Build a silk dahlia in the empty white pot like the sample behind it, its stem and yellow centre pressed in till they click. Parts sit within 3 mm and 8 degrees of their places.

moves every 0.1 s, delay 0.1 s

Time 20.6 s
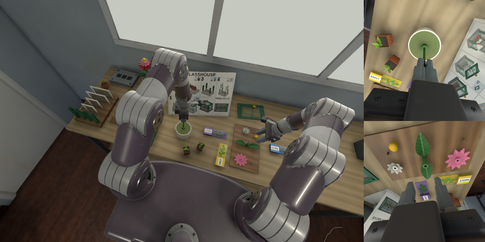C560 R602715346467594509475500403040e599602312 L499705369501600500499500600005e487585343

L500500500
L500498500
L499498499
hold
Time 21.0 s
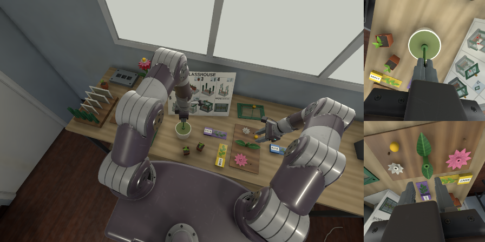C560 R602715345467594509475500403040e599601311 L499705368500600499499501600005e487584341

hold
hold
R497508499500500500488
R495518498
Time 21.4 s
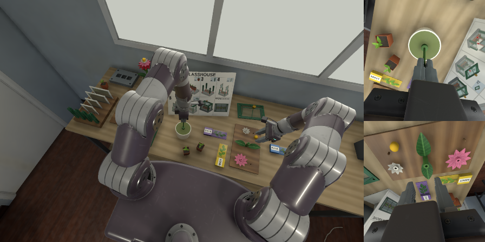C560 R602715345467594509475500403040e599601311 L499705368500600500499500600005e487584341

R494528497500501500500
R493533497
R493532497500501499500
R494527498501501499500
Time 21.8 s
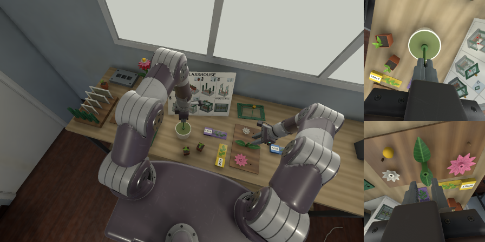C560 R600724344466594508474499403028e598611312 L499705368500600500499500600005e487584341

R496524499
R498520499
R499513499
R500507499500501500483 L499498499500500501525
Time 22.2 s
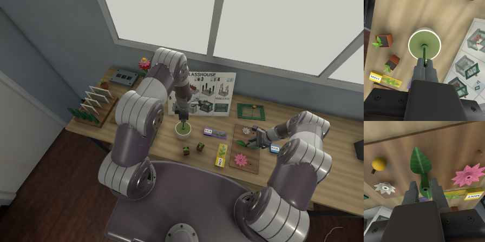C560 R598737344467594509473500404028e598621312 L499705368500600500499500600005e487584341

hold
hold
R499500499
R499499499500500499495 L498499499
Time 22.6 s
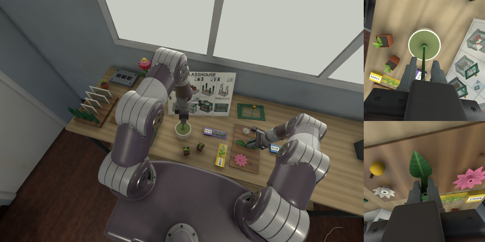C560 R599739344466594509472500404015e598623312 L499704368500600500499500600030e487584341

R499491499 L492495499
R499481499 L483491499500500499500
R497468499 L470488498500498497500
R492459499500499500500 L458485498500497496510
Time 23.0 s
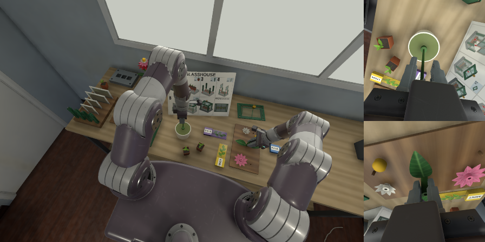C560 R598735344467594510472500404015e597619312 L496703368500600500499500600030e484582341

R479454502500497501500 L449480499501495493500
R465453504499495501500 L446477498501493491500
R456456505499495501500 L446476498501493490500
R451459505500495501500 L446475498501493489500
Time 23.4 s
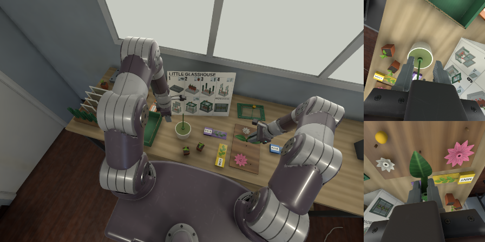C560 R591717345467594509476500403015e593600314 L476695368510600501492500600040e466574340

R449463506500494501500 L446475499501493489500
R447466506499494501500 L446475499501493490500
R446468506500494501500 L446476499501493492500
R445468506500494501500 L445476499502492493500
